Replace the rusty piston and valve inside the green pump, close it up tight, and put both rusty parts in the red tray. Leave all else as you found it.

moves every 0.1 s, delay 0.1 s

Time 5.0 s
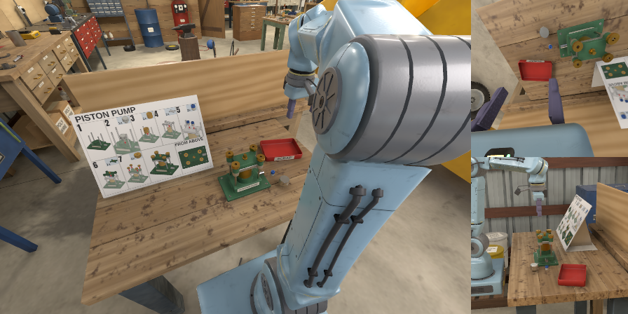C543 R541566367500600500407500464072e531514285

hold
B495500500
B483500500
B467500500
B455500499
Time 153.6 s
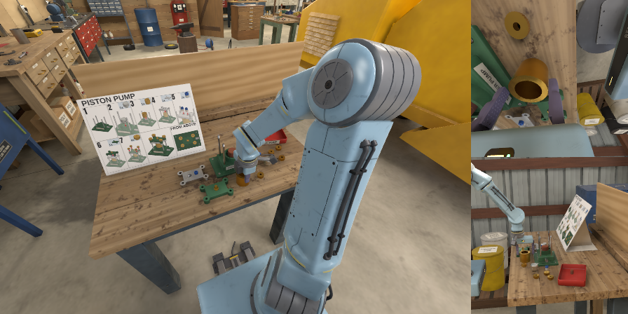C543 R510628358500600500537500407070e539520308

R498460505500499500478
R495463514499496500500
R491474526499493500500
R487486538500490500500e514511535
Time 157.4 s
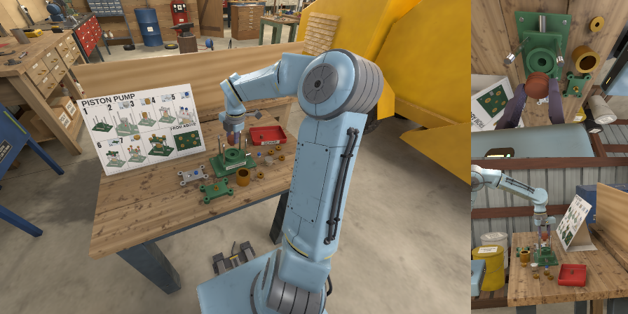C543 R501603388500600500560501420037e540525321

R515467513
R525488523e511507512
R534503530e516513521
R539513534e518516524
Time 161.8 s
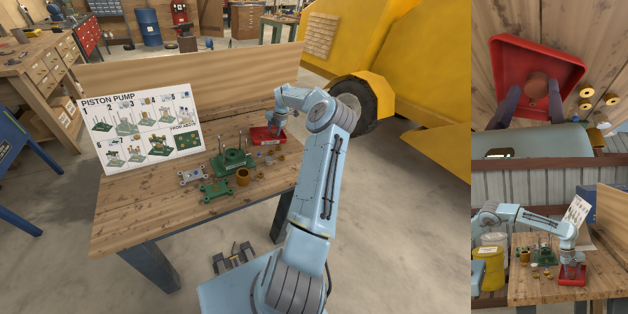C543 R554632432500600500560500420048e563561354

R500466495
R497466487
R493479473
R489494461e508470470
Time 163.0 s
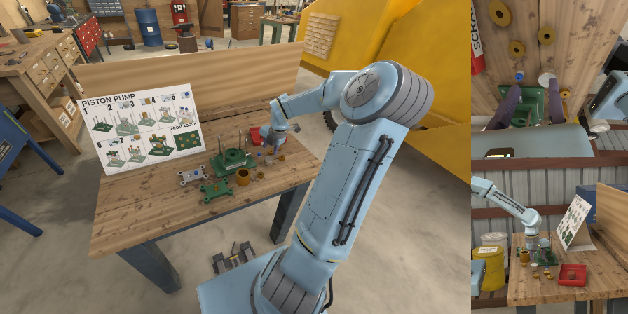C543 R541623387500600500560500420048e561530321

R498504493
R499503499
hold
hold
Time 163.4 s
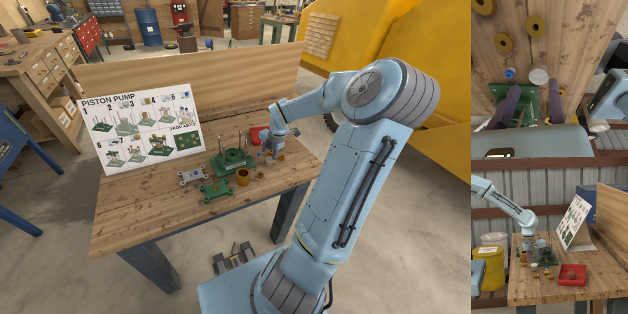C543 R540625384500600500560500420048e560529319

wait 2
R501505499
R501510499
R501515499
R501517499
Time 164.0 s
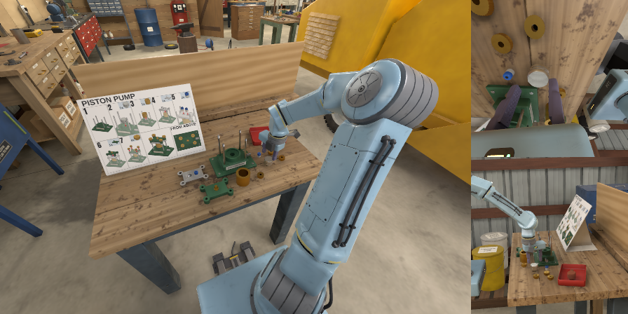C543 R540627384500600500560500420048e560530320

R500513500
R499507502
R499503502
hold
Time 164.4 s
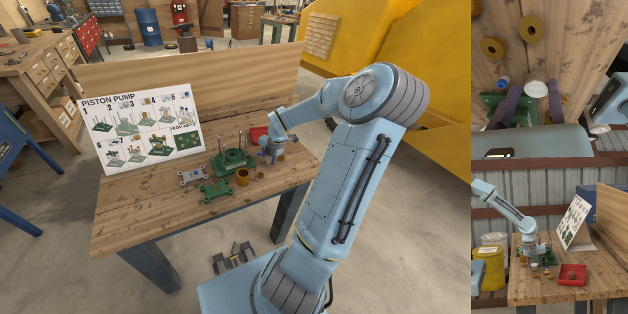C543 R540632384500600500560500420048e561532323

hold
R500500500500500500478
hold
hold
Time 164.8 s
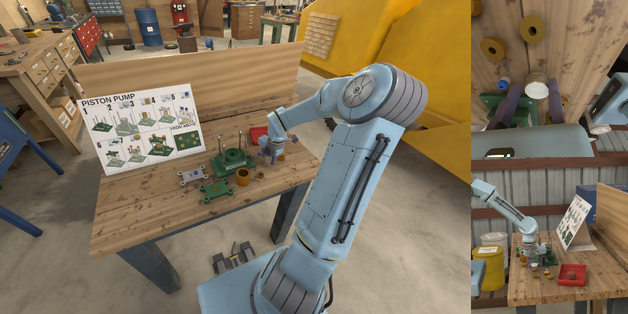C543 R540633384500600500560500420043e561532323

hold
hold
hold
hold
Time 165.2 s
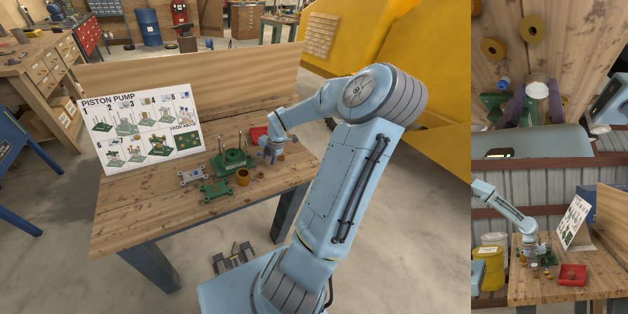C543 R540633384500600500560500420037e561532323

hold
R500491500e502498495
R500480500
R500465499
R499453499
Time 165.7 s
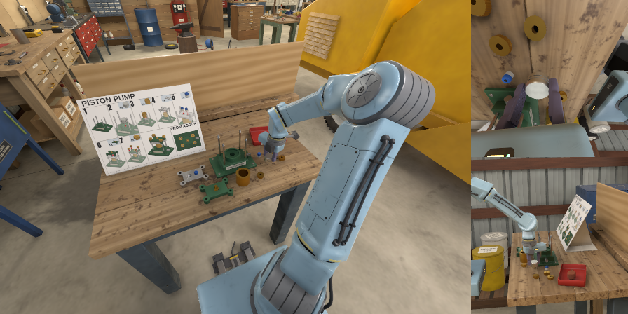C543 R540627384500600500560500420037e561531321

R498446500
R495447500
R483452501
R469458502
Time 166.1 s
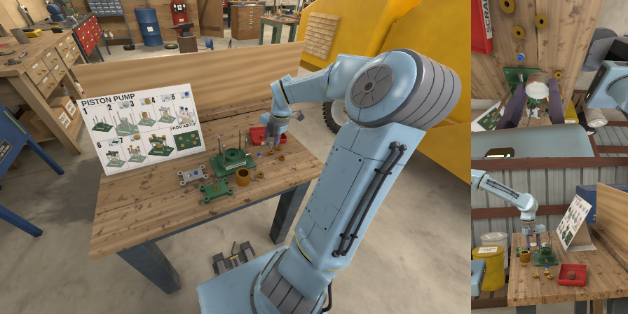C543 R538604384500600500560500420037e556524311

R458469503
R452477503
R448482504
R450487504e487505516
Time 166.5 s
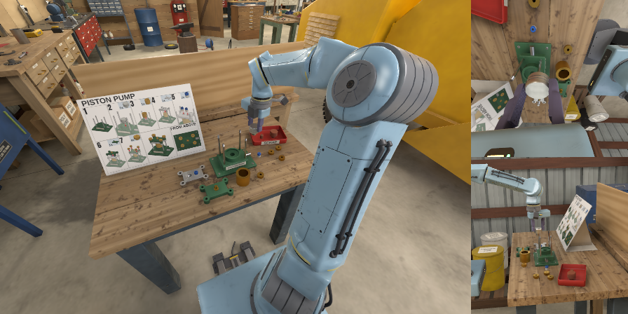C543 R519591386500600500560500420037e548522310

R457502503e491507518
R467518502e493507519
R481535502e498508518
R492545501e502510518
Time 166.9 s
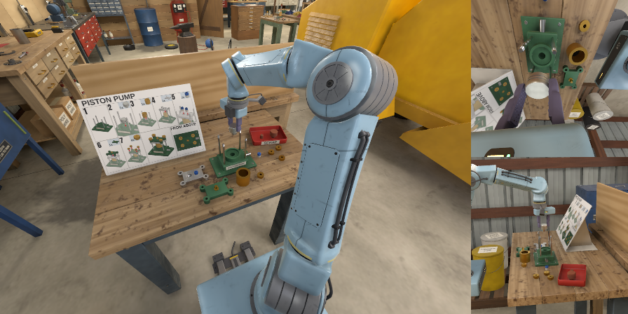C543 R502594388500600499560500420037e543525318

R498538500e504508514
R500525500
R500514500
R500508500
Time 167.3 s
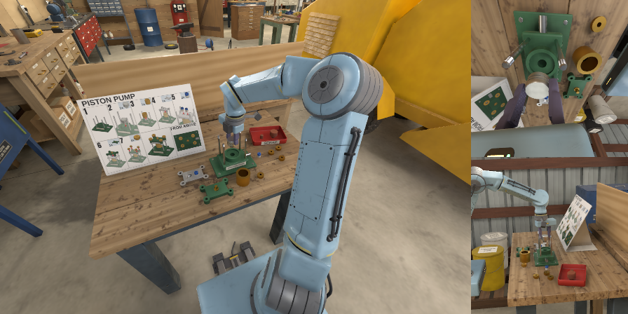C543 R501609388500600499560500420037e544528325

R500504500
R501502500
hold
R500501500
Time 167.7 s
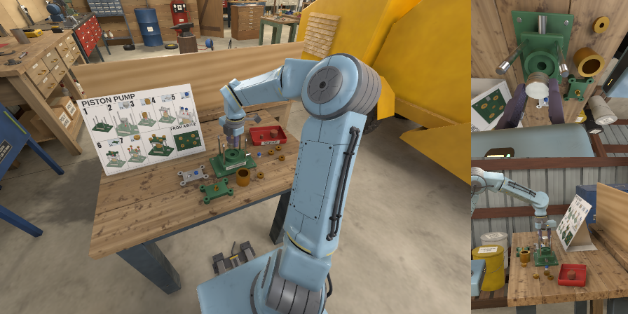C543 R501611388500600500560500420037e544529326

hold
hold
hold
R500506500
R501513500
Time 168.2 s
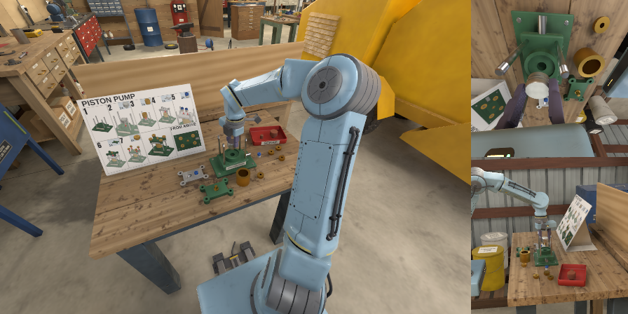C543 R501611388500600500560500420037e544529326

R501517500
R501516500
R500514500
R500510500
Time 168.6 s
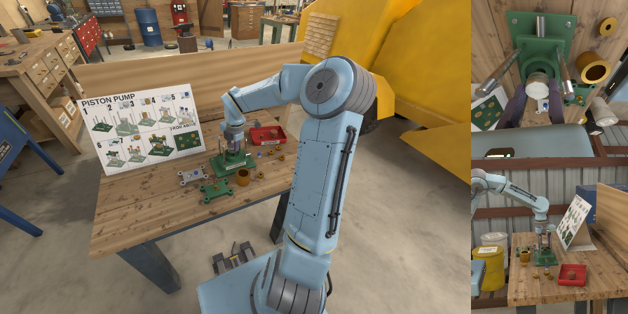C543 R501618388500600500560500420037e545531329

R500507500
R500508500
R500509500
R500509500
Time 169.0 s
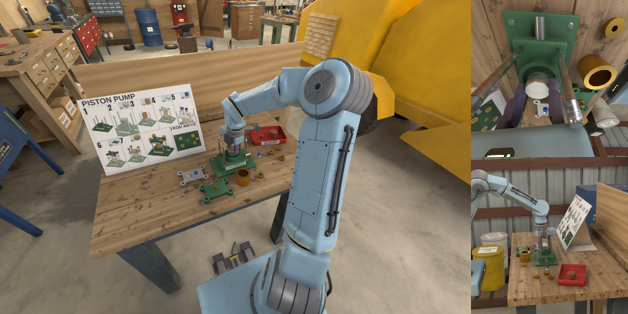C543 R501621388500600500560500420037e545532330

hold
hold
hold
R500505500
R500507500
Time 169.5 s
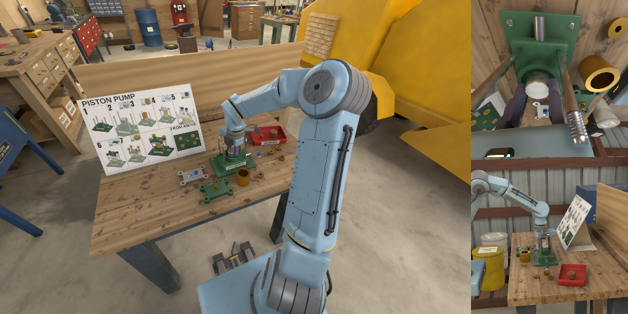C543 R501623388500600500560500420037e545532331

R500508500
R500508500
hold
R500509500
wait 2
R500505500
R500503500499500499511
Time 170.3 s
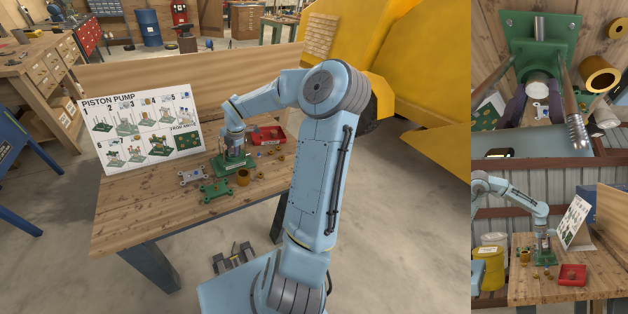C543 R501623388499600500560501420037e545532331

R500502500
R500501500
hold
R500499500
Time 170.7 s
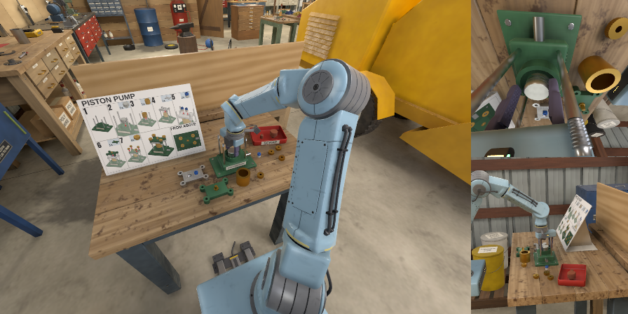C543 R501623388500600500560500420048e544532331

R501493499
R502485497501500500522
R502476495
R502472492500502500500
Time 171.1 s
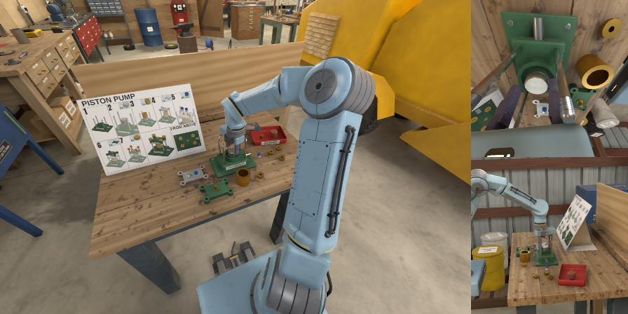C543 R502619387500600500560500420050e544531329

R506482482499505500500
R510496470499508500500e502486471
R514505460500511500500e501484464
R516510454500512500500
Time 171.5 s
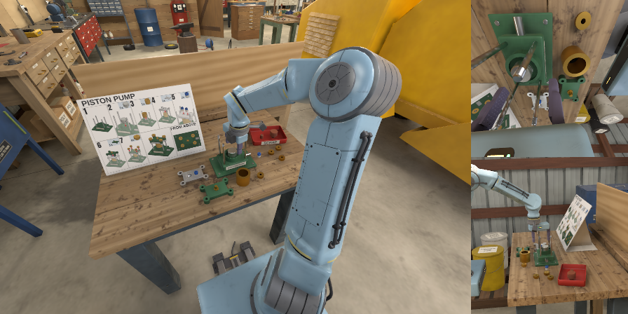C543 R504612379500600500554500416070e544525318

R515511456500512500500
R512511464500510500500
R508513476500506500500
R503514489500503500500
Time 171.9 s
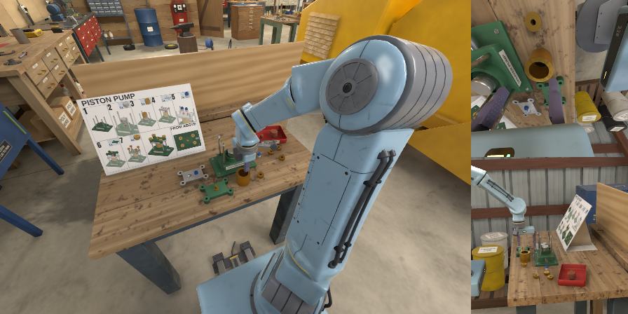C543 R510617360500600501538501408070e541518302

R501511498
R500506500
R500503500
R500501500
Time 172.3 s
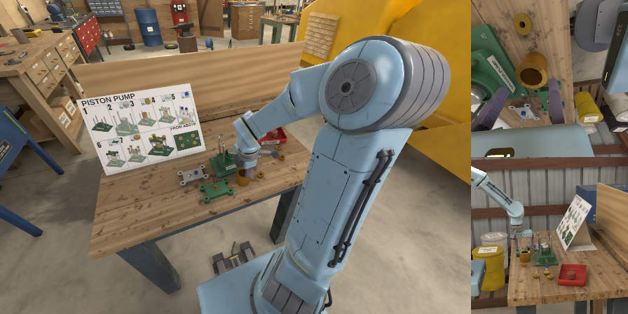C543 R511621358500600500536500407070e541518302

hold
hold
R500505501
R501512501
R501518500
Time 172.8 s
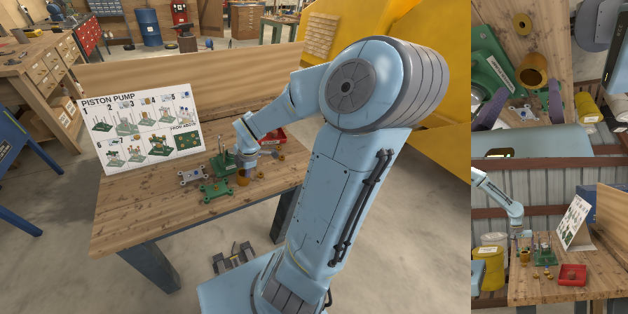C543 R511622358500600500536500407070e541518303

R500520500
R499514502
R499508503
hold
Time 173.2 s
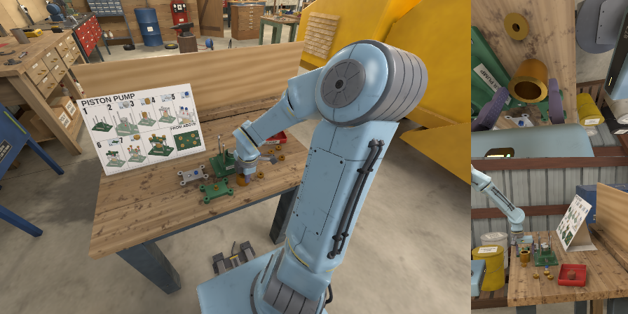C543 R511630358500600500536500407070e543521310

hold
hold
R500500501500500500472
hold
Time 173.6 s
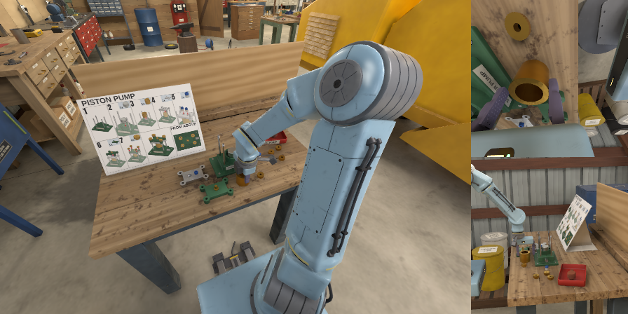C543 R510630359500600500536500407070e543521311

R500500500
hold
hold
hold
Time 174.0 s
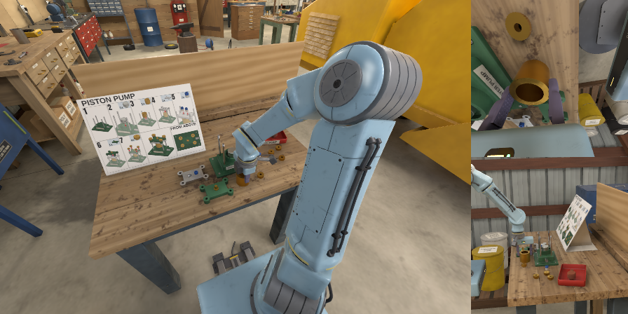C543 R510630359500600500536500407056e543521311

hold
hold
R500493500
R500485500
R500472500
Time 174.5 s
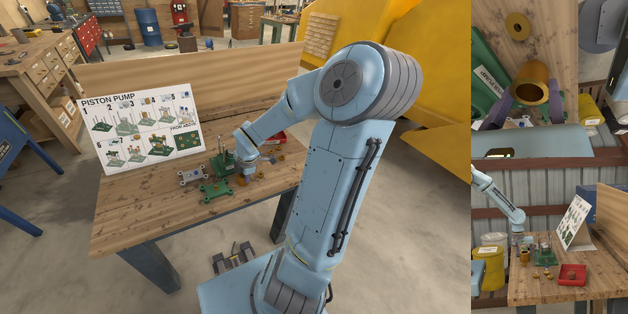C543 R510630359500600500536500407056e543521310

R499459502
R496456509
R492460519500500500500
R487471530
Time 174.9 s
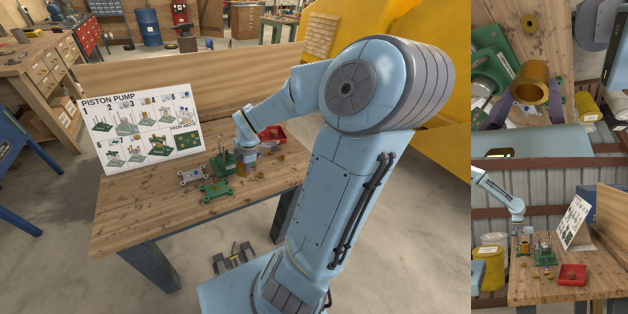C543 R510614361500600500537500407056e539517300

R483480538
R482487541
R484490537
R488492528e503512528
